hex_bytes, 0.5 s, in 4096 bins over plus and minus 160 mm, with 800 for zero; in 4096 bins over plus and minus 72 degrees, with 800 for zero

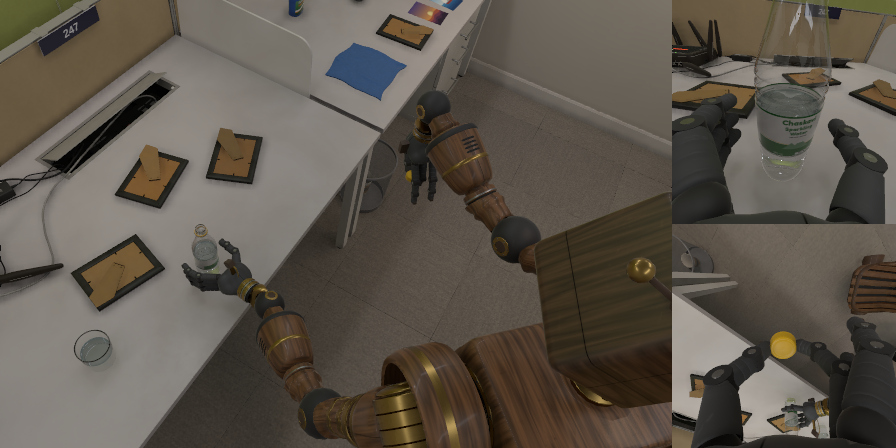R 295 1050 895, 0 100 0, 29 0 -96, 24, tips 0 -22 144, 23 77 146, 0 19 146, -23 77 146. L -232 1260 739, -77 14 63, 64 1 77, 106, tips 0 63 145, 23 -60 147, 0 -61 147, -23 -60 146. Camera 2086, 8 82 57, 100 -9 0

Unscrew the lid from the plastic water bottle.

7ED8078008008007FCED68008008008008008008008008008008008007F479C5B48267F87F827C800800800800800800800800800800800800
